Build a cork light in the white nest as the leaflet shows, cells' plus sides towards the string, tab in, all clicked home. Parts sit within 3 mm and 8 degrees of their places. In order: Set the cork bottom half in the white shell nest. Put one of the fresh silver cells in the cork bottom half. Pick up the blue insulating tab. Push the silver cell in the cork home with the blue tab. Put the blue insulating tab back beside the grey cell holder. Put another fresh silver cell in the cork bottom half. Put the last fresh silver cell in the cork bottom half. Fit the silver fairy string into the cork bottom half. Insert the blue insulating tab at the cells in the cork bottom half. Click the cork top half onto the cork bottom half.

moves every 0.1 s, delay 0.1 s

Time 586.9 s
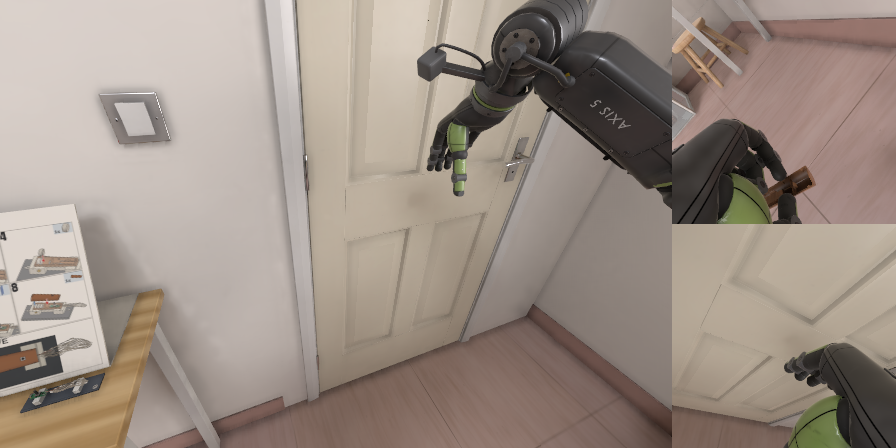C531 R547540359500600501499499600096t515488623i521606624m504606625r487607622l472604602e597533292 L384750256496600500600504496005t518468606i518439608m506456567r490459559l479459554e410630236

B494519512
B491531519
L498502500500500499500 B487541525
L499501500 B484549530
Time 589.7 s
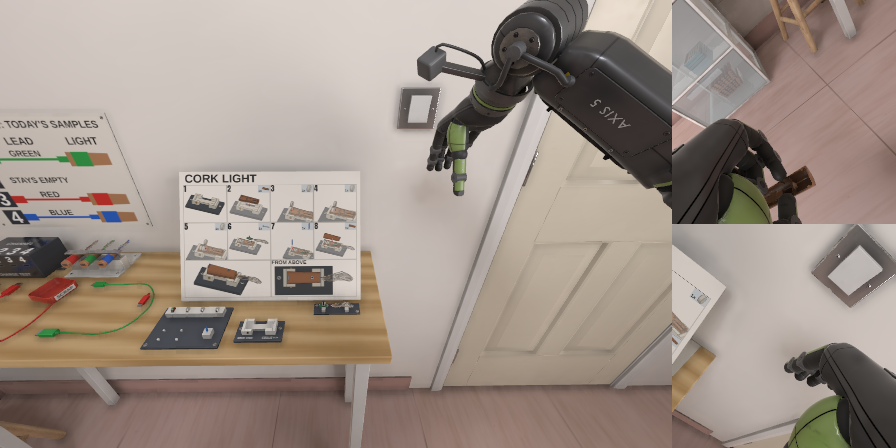C531 R547540359500600501499499600096t515488623i521606624m504606625r487607622l472604602e597533293 L382747257497600500600503496005t518468606i518439608m506456567r490459559l479459554e405627235

L485472506
L483466507
L481460508
L481458508e463465498
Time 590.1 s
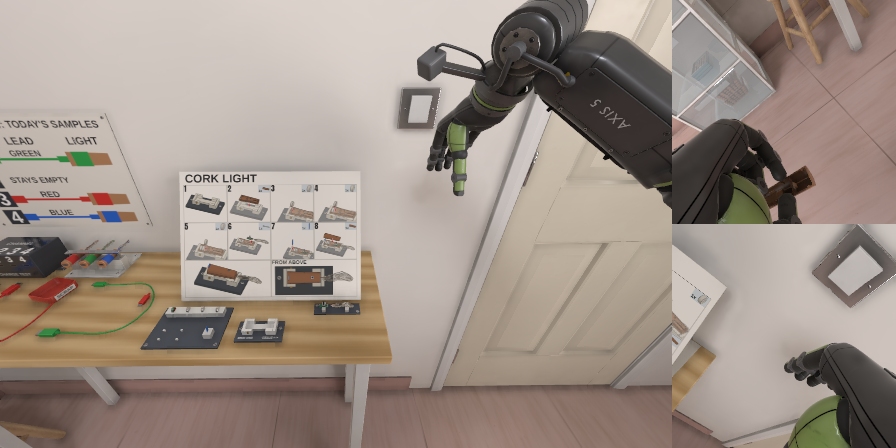C531 R547540359500600501499499600096t515488623i521606624m504606625r487607622l472604602e597533293 L374731260496600500600504496005t518468606i518439608m506456567r490459559l479459554e389616232

L481457507e466463500
L482457507500501500500e470462500
L483456507
L484456507
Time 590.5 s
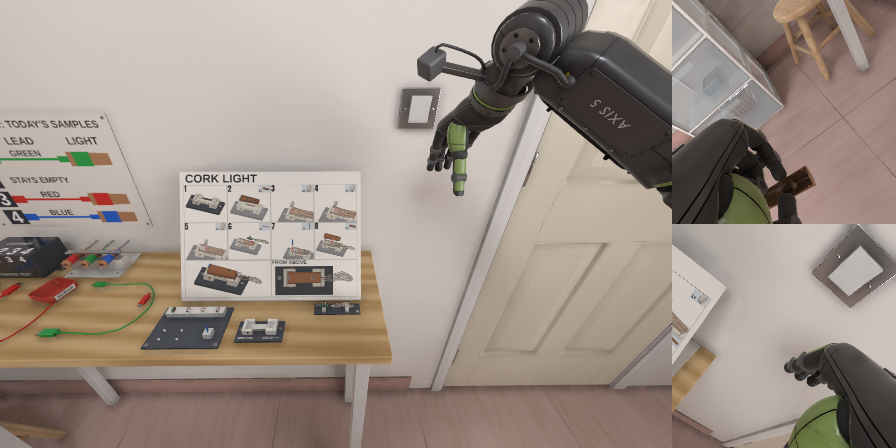C531 R547540359500600501499499600096t515488623i521606624m504606625r487607622l472604602e597533293 L366713262496600500600504496005t518468606i518439608m506456567r490459559l479459554e376600232

L484456507
L485456506
L486455507
L488455507
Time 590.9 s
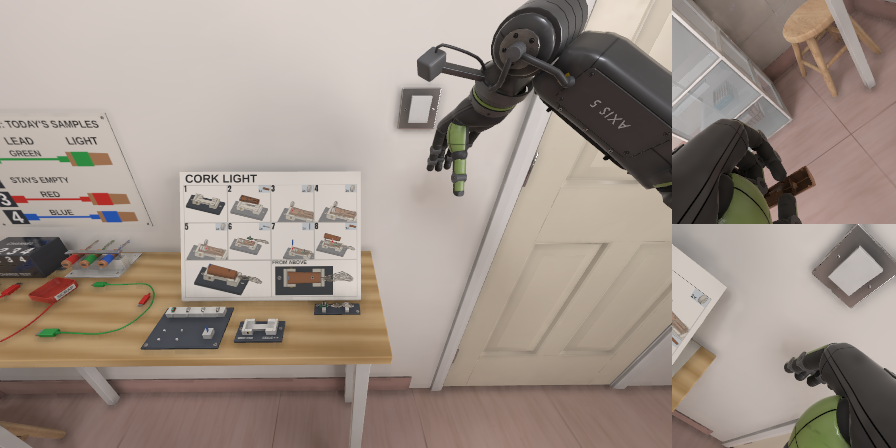C531 R547540359500600501499499600096t515488623i521606624m504606625r487607622l472604602e597533293 L360697265496600500600504496005t518468606i518439608m506456567r490459559l479459554e368583232

L489454507
L489454507500501500500
L490454508
L492454509
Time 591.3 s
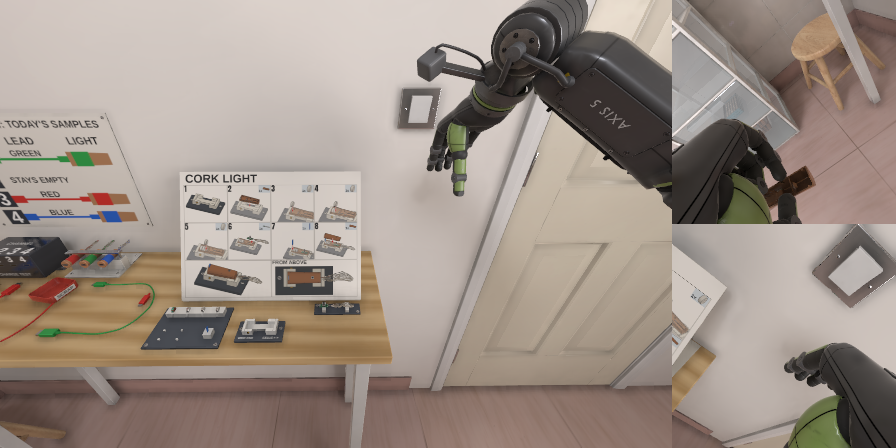C531 R547540359500600501499499600096t515488623i521606624m504606625r487607622l472604602e597533293 L355675268496600500600504496005t518468606i518439608m506456567r490459559l479459554e364564232

L494454509
L494453509
L496453510
L498454510
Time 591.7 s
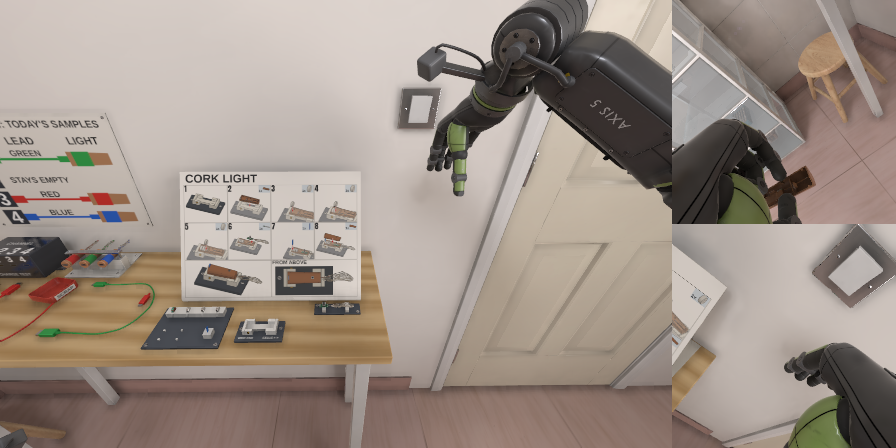C531 R547540359500600501499499600096t515488623i521606624m504606625r487607622l472604602e598533293 L352658272496600500600504496005t518468606i518439608m506456567r490459559l479459554e365546232

L500454511
L501454512500503500500e509465491
L503455513500514500500
L505455513500527499500
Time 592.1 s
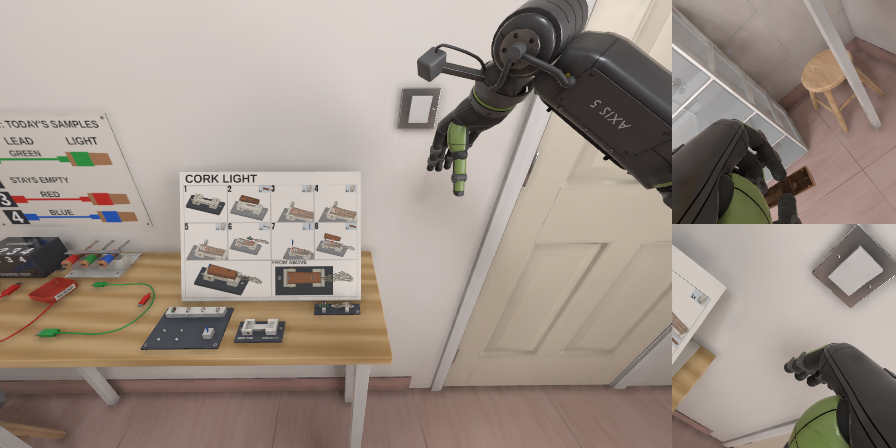C531 R547540359500600501499499600096t515488623i521606624m504606625r487607622l472604602e598533292 L352638277496600500599504488005t518468606i518439608m506456567r490459559l479459554e369530228

L508456514501535499500
L511456516501538499500
L514457517501540500500
L516458518501540500500
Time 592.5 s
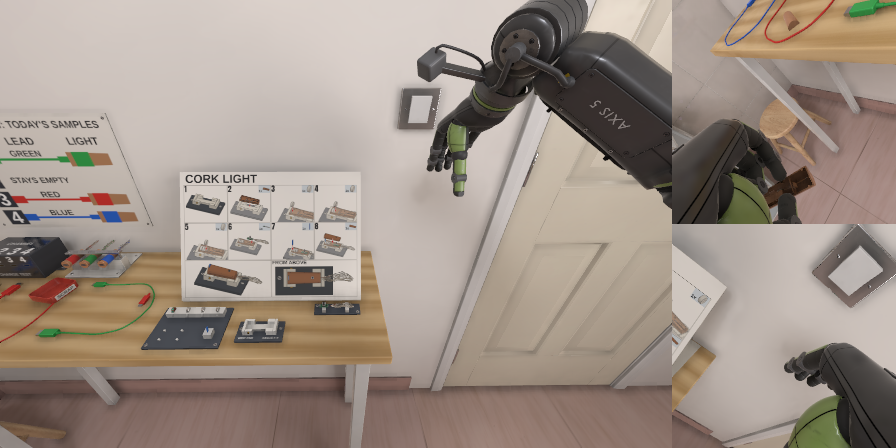C531 R547540359500600501499499600096t515488623i521606624m504606625r487607622l472604602e597533293 L356620284498600503578503438005t518468606i518439608m506456567r490459559l479459554e380511222

L518461519500540499500
L521463520500540499500
L524465522500540499500
L527467522500540498500
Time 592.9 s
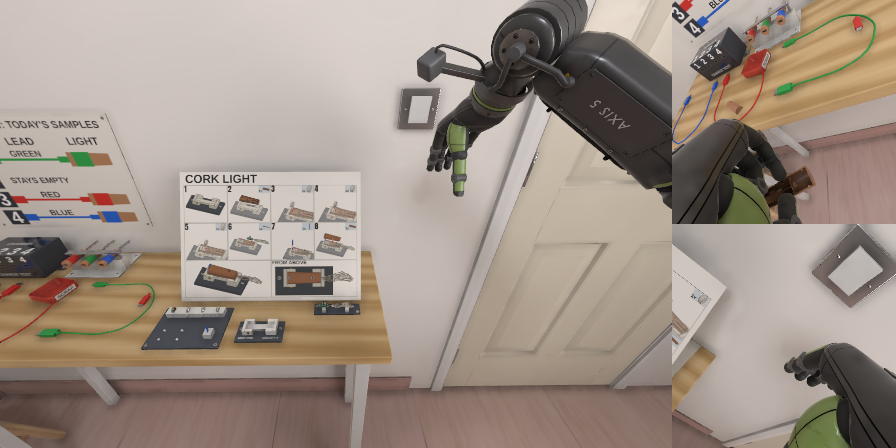C531 R547540359500600501499499600096t515488623i521606624m504606625r487607622l472604602e597533293 L364604293500600503530503405005t518468606i518439608m506456567r490459559l479459554e389500221

L529470523500540498500e505496504
L531473523500540498500e498502505
L534476523500539498500
L536478523500539498500
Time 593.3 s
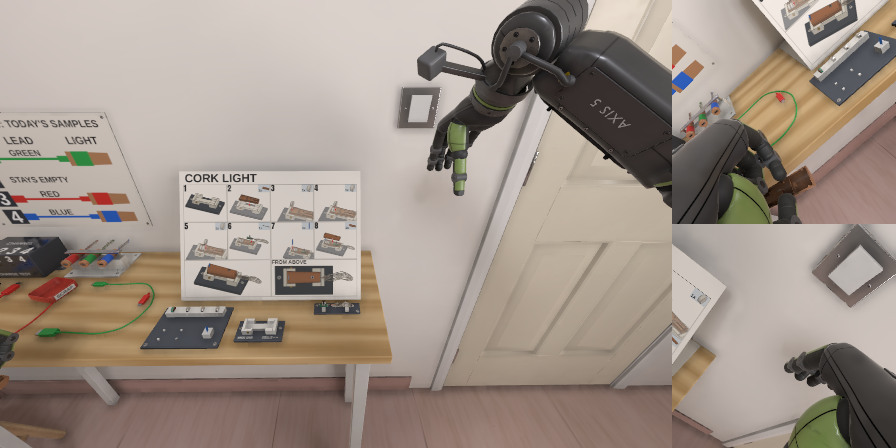C531 R547540359500600501499499600096t515488623i521606624m504606625r487607622l472604602e597533293 L377592302503600502472502404005t518468606i518439608m506456567r490459559l479459554e390499224

L538482523500540498500
L540485523500540499500
L541488523500540499500
L541490522500539498500
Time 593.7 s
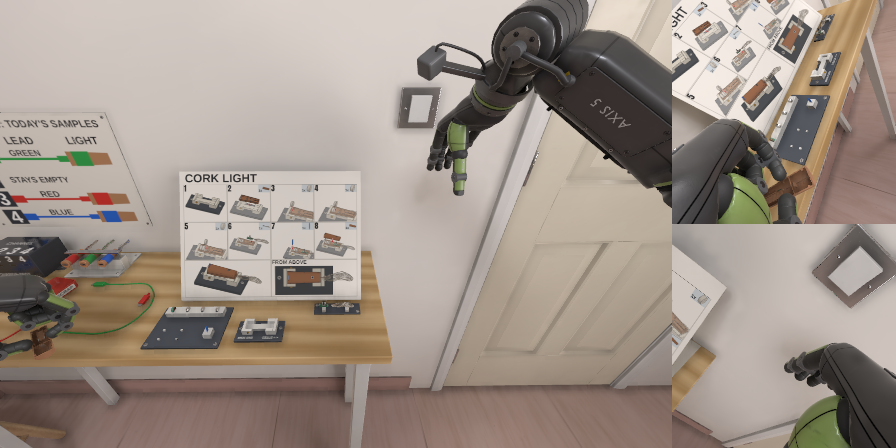C531 R547540359500600501499499600096t515488623i521606624m504606625r487607622l472604602e597533293 L394585312503600499423502436005t518468606i518439608m506456567r490459559l479459554e386503236

L542494521499539498500
L543496520499540499500
L545498520500540499500e504516551
L546500519500540498500e504523551
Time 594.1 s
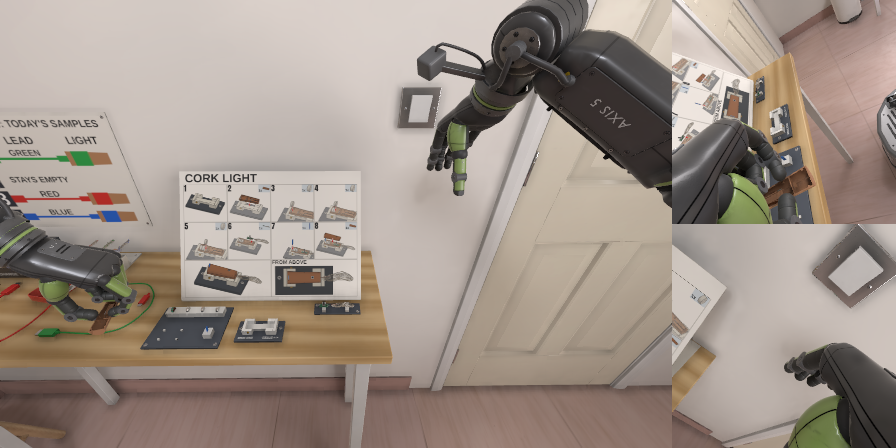C531 R547540359500600501499499600096t515488623i521606624m504606625r487607622l472604602e597533292 L412584321502600496401502490005t518468606i518439608m506456567r490459559l479459554e387508256

L545503517500539498500e507528552
L544505517500539499500e516526553
L544508516500539499500e526524554
L544510515500539499500e535519551
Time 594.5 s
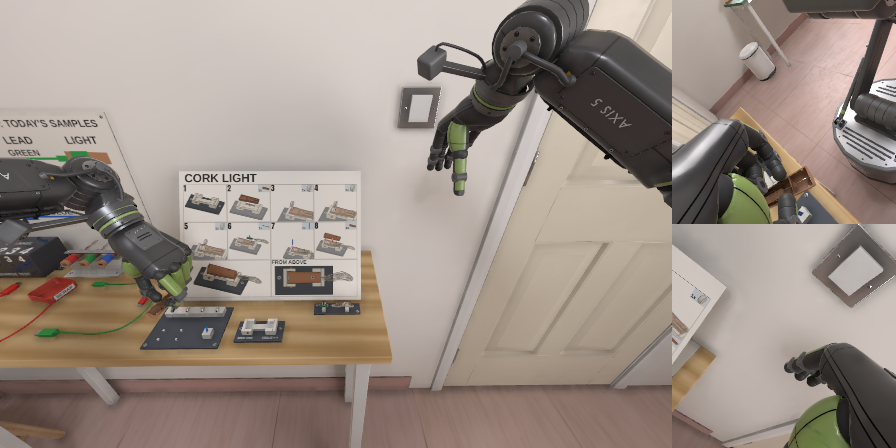C531 R547540359500600501499499600096t515488623i521606624m504606625r487607622l472604602e597533292 L432587330499600494415503553005t518468606i518439608m506456567r490459559l479459554e394519279

L537511511500533499500e532519541
L530510508500527499500e521528532
L522509505501521499500e509535524
L512505503501512499500e503526514
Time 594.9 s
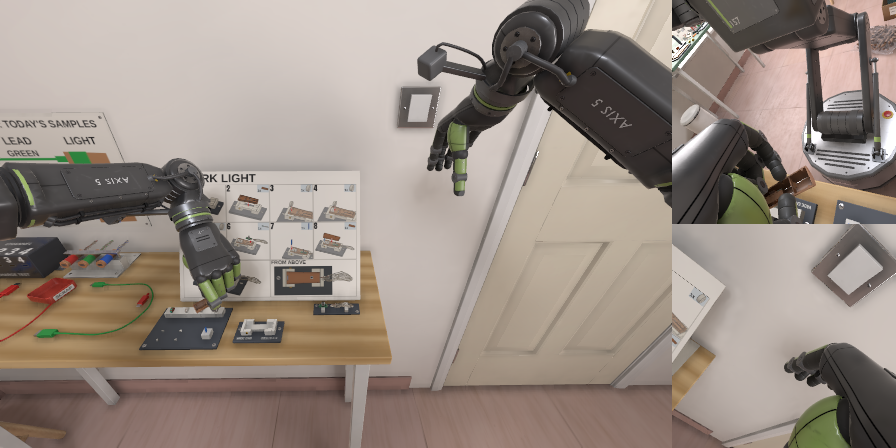C531 R547540358500600501499499600096t515488623i521606624m504606625r487607622l472604602e597533292 L443591333497600494441503580005t518468606i518439608m506456567r490459559l479459554e403530293

L504500500e501511506
Le500503502
hold
hold
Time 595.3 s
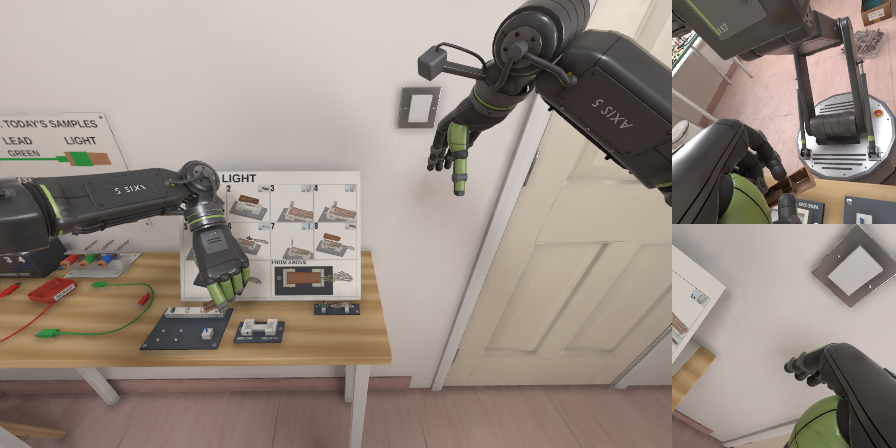C531 R547540358500600501499499600096t515488623i521606624m504606625r487607622l472604602e597533292 L444591334497600495441503581005t518468606i518439608m506456567r490459559l479459554e403533294

hold
L498498499500500499500
L495496499500499497500e498497497
L492493498500497495500e496493494
L490491497500495493500e493491491
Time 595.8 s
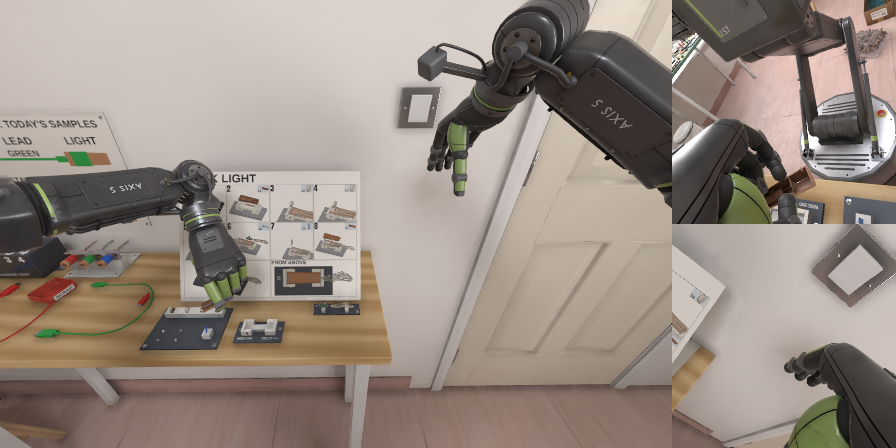C531 R547540359500600501499499600096t515488623i521606624m504606625r487607622l472604602e597533292 L442590333501600494440505580005t518468606i518439608m506456567r490459559l479459554e401531293

L488489497499493490500e490490488
L486488496499490487500e486490485
L485486496500486484500e482489480
L484485496502482480500e477490474
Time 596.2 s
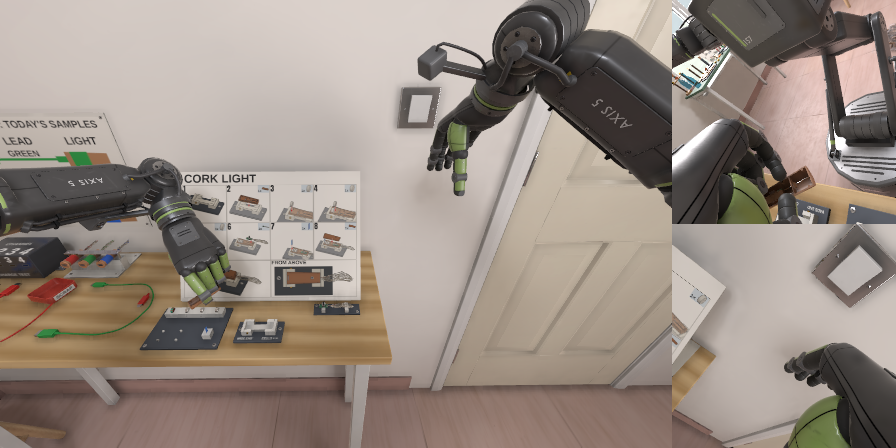C531 R547540359500600501499499600096t515488623i521606624m504606625r487607622l472604602e597533292 L437584332525597497430520568005t518468606i518439608m506456567r490459559l479459554e395527286

L484483496504478477500e472492466
L485483496507473474500e467495457
L487484498510470474500e465500450
L490486499512469476500e466507448
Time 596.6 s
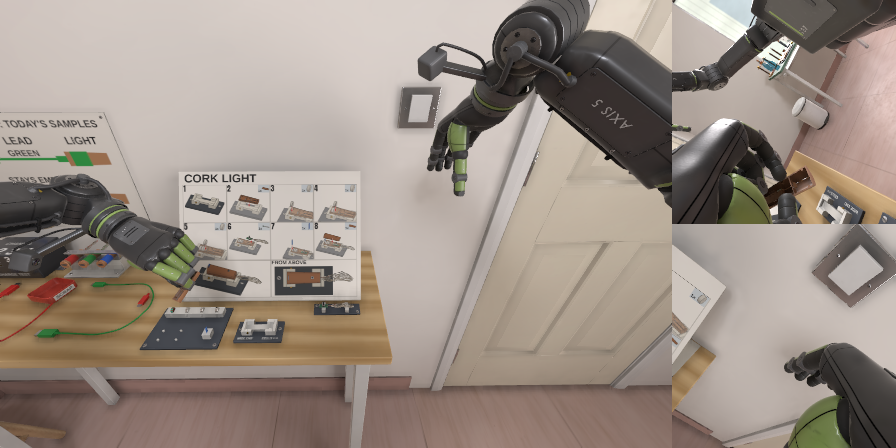C531 R547540359500600501499499600096t515488623i521606624m504606625r487607622l472604602e597533292 L432577333555580525419542541005t518468606i518439608m506456567r490459559l479459554e382524268

L493488500513471479500e470513449
L495491500514474482500e474519453
L498494500515476485500e477526456
L501497500515479488500e481531462
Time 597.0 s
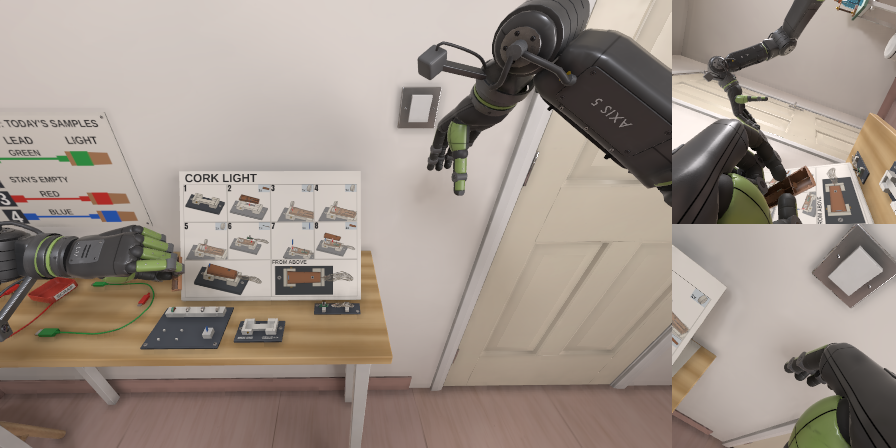C531 R547540359500600501499499600096t515488623i521606624m504606625r487607622l472604602e597533292 L431574334557556561421557521005t518468606i518439608m506456567r490459559l479459554e370532248

L504499500514481490500e485535469
L506500500513483491500e488538474
L510502499512486493500e491541480
L513503498511490495500e494541486
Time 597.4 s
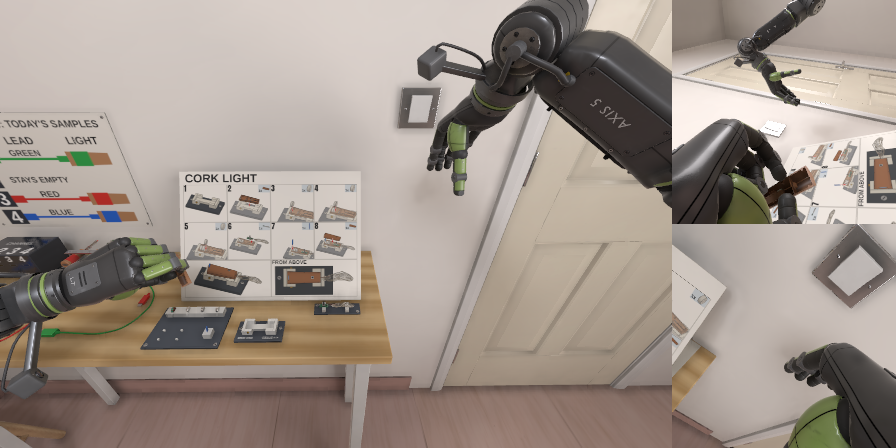C531 R547540359500600501499499600096t515488623i521606624m504606625r487607622l472604602e597533292 L433574336547538579424563515005t518468606i518439608m506456567r490459559l479459554e365548237

L514503498510493496500e496536492
L513502498508495497500
Re500501500 L512502497506496498500e501526497
L510500497505498498500e501514500
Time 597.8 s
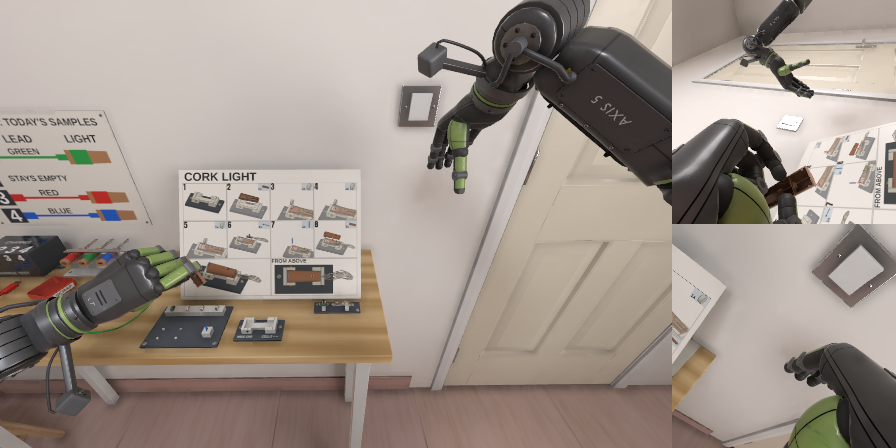C531 R547539359500600501499499600096t515488623i521606624m504606625r487607622l472604602e597532293 L439574335542526587426565516005t518468606i518439608m506456567r490459559l479459554e364562234

L508500498503499499500e501509501
Le501507501
hold
hold
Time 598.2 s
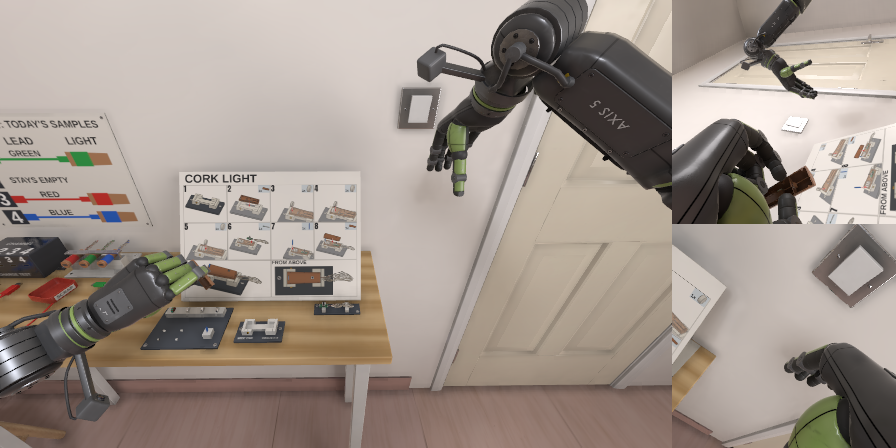C531 R547540359500600501499499600096t515488623i521606624m504606625r487607622l472604602e597533293 L441575335541523588427566517005t518468606i518439608m506456567r490459559l479459554e364566235

hold
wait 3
L501498498
hold
hold
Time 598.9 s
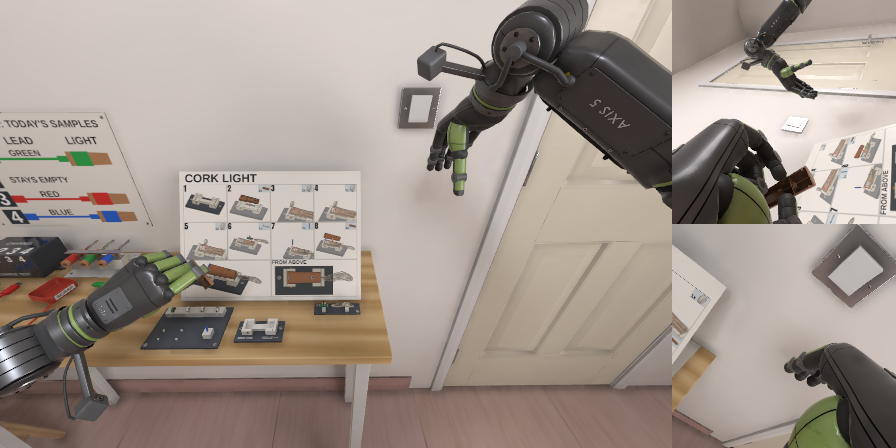C531 R547540359500600501499499600096t515488623i521606624m504606625r487607622l472604602e597533293 L441575335541523588427566517005t518468606i518439608m506456567r490459559l479459554e364565234

hold
L498498505501496502500
L495498513502492503500
L491500520501488505500
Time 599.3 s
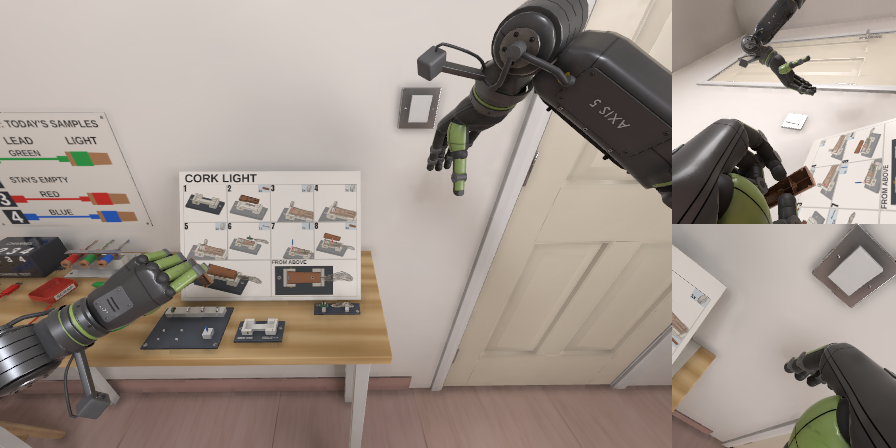C531 R547540359500600501499499600096t515488623i521606624m504606625r487607622l472604602e597533293 L439575338536523590424564514005t518468606i518439608m506456567r490459559l479459554e364568235

L488503526500485508500
L490507528498485511500
L493510527496487512500
L498508520495491511500
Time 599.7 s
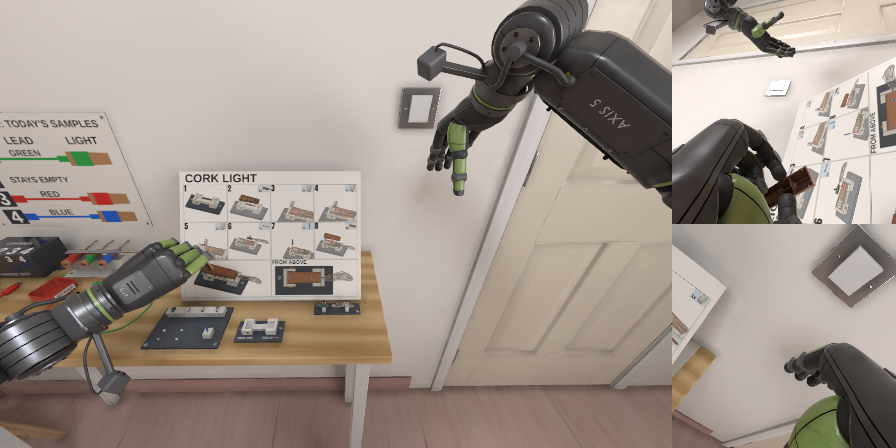C531 R547540359500600501499499600096t515488623i521606624m504606625r487607622l472604602e597533292 L434579351511531595414550494005t518468606i518439608m506456567r490459559l479459554e366574240

L501505513495495510500
L502503510495497509500
L503502509495498508500
L504501506495499507500e501485513
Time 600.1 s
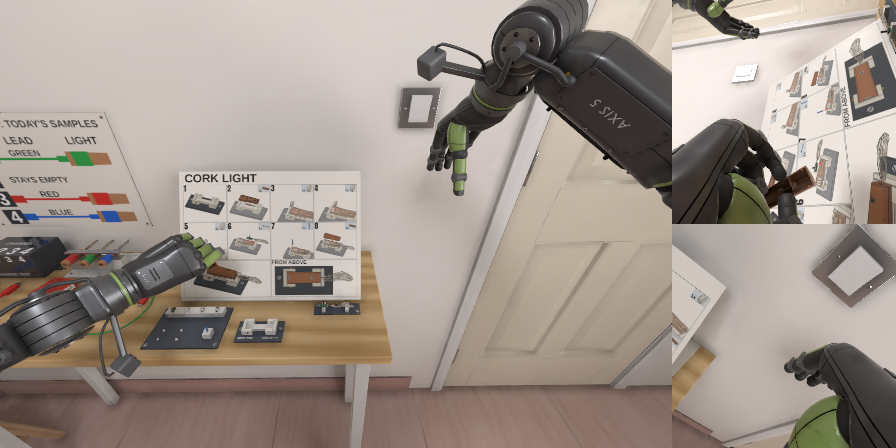C531 R547540359500600501499499600096t515488623i521606624m504606625r487607622l472604602e597533292 L435581355503538592408538487005t518468606i518439608m506456567r490459559l479459554e366567247

L506499504495500507500e502488513
L507499504495501507500
L508499505495502508500
L512500504494504510500
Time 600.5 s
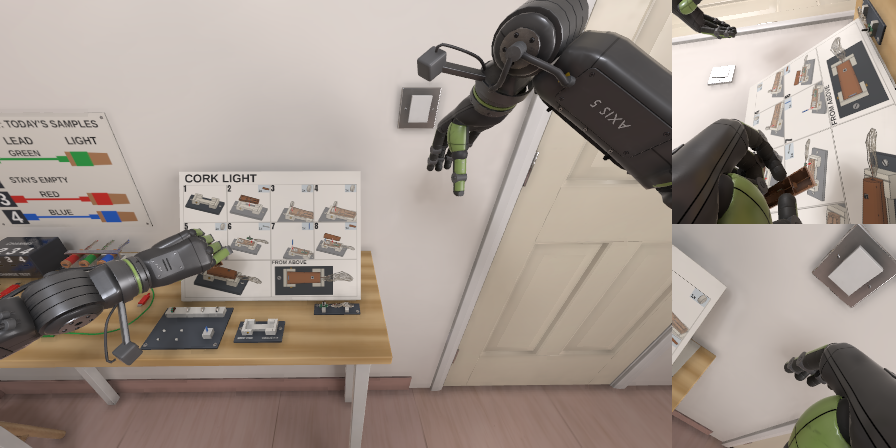C531 R547540359500600501499499600096t515488623i521606624m504606625r487607622l472604602e597533292 L438582358500545589404525487005t518468606i518439608m506456567r490459559l479459554e367562252

L517500503492507513500
L519500502491509514500e508492524
L519500499491510514500
L519500497492511513500
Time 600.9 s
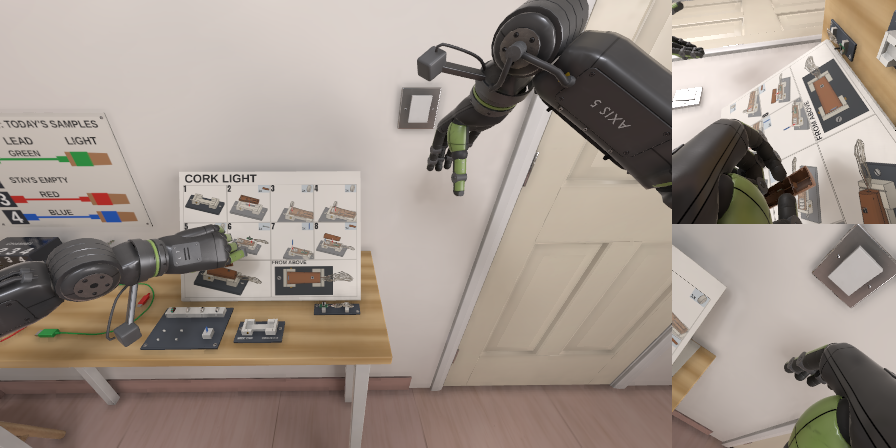C531 R547540359500600501499499600096t515488623i521606624m504606625r487607622l472604602e597533292 L445583358500555584400507496005t518468606i518439608m506456567r490459559l479459554e370559262

L518500496492512513500
L517501495492512513500
L516501494493513512500
L514501492493513511500
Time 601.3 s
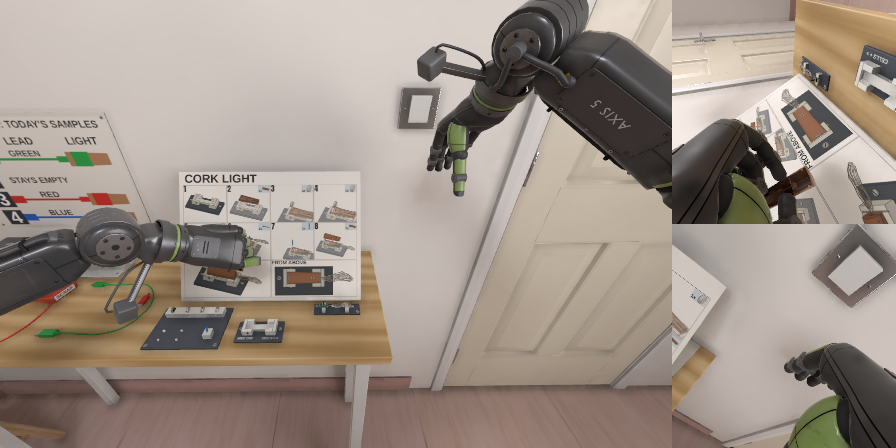C531 R547540359500600501499499600096t515488623i521606624m504606625r487607622l472604602e597533292 L452584356503564577402488514005t518468606i518439608m506456567r490459559l479459554e375556271

L513501491493513511500
L512502491493513511500
L511503490493514511500
L510503489493514511500
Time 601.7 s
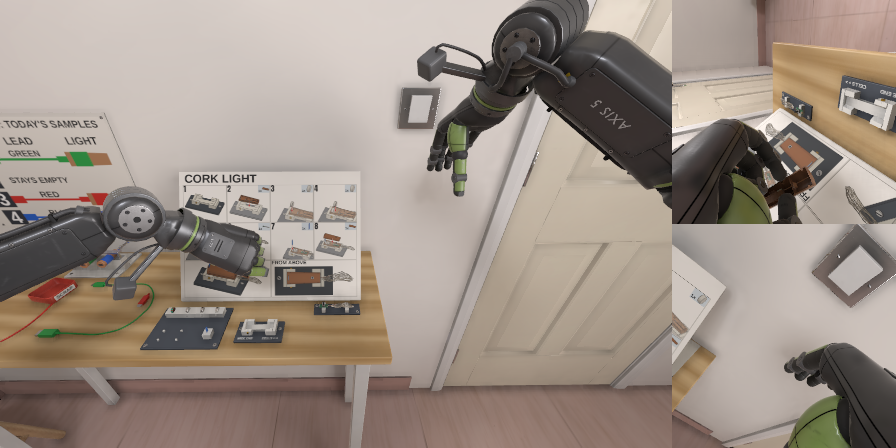C531 R547540359500600501499499600096t515488623i521606624m504606625r487607622l472604602e597533292 L457585352506573568410475535005t518468606i518439608m506456567r490459559l479459554e380554278

L508504488493514510500
L507504488493514510500e513491514
L505504488493514510500
L504505488493514510500
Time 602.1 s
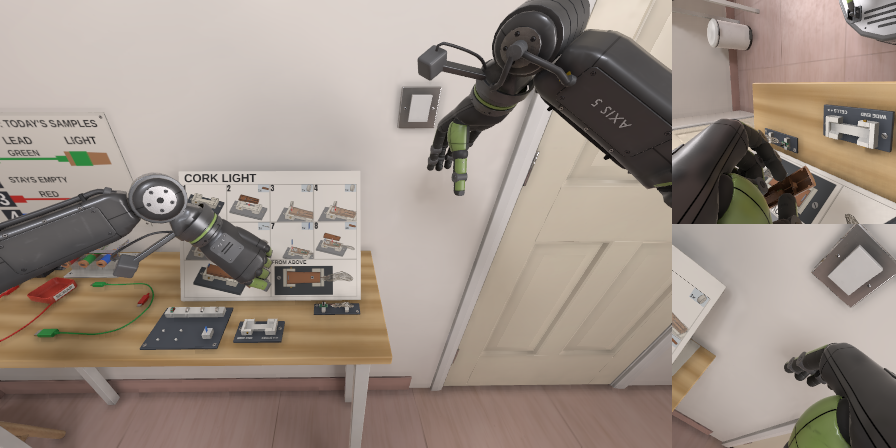C531 R547539359500600501499499600096t515488623i521606624m504606625r487607622l472604602e597533292 L460587347508580559424466556005t518468606i518439608m506456567r490459559l479459554e385550284

L503506488493514509500
L502506489493514509500
L501506490492513509500
L500507491492514509500
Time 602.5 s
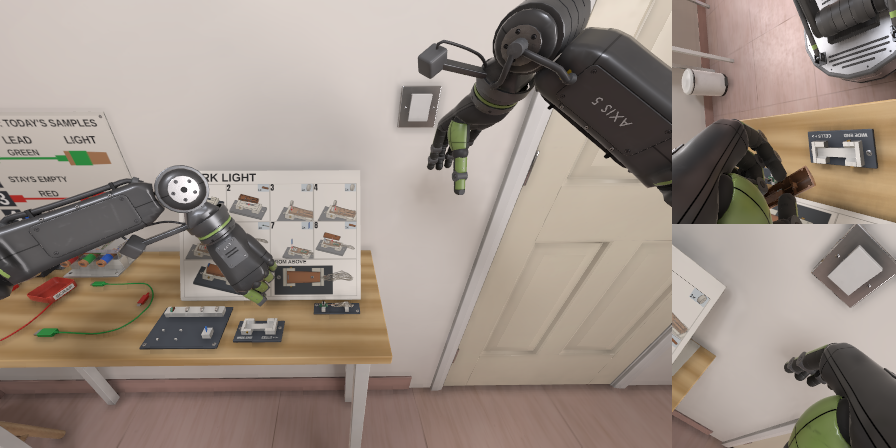C531 R547539359500600501499499600096t515488623i521606624m504606625r487607622l472604602e597533292 L461590342507587548442464574005t518468606i518439608m506456567r490459559l479459554e391549289

L500508493491514509500
L500510494490514509500
L500510495490514508500e520494514
L500511497491513507500e520493513
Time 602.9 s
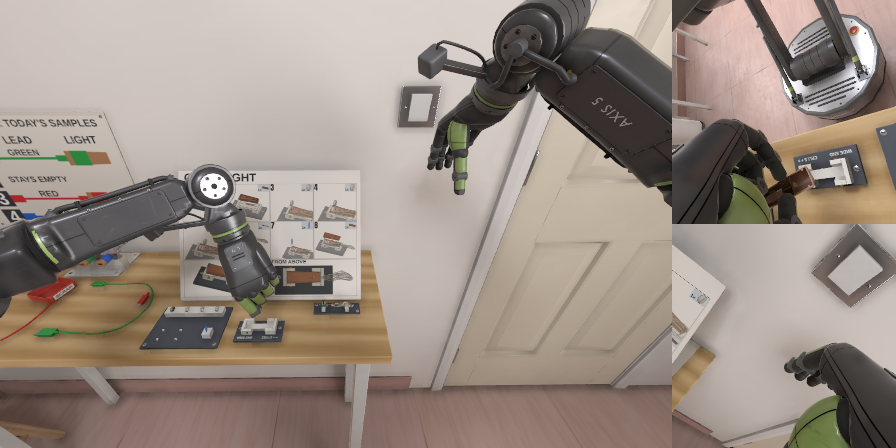C531 R547540359500600501499499600096t515488623i521606624m504606625r487607622l472604602e597533292 L460596339504595532467471590005t518468606i518439608m506456567r490459559l479459554e398548295

L500511498491512507500e521501514
L501513499491511507500e522507514
L501513500491510506500e522507513
L501512500490511506500e525506513
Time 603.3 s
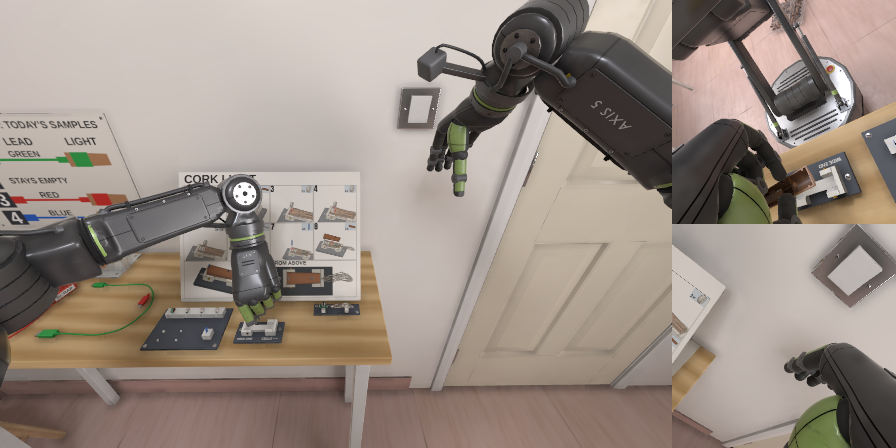C531 R547540359500600501499499600096t515488623i521606624m504606625r487607622l472604602e597533292 L460602338499598520482480596005t518468606i518439608m506456567r490459559l479459554e407550301

L501510501489511505500e527506513
L501511501488510505500e529504512
L501510501488508504500e530500511
L501509500491505503500e523502508
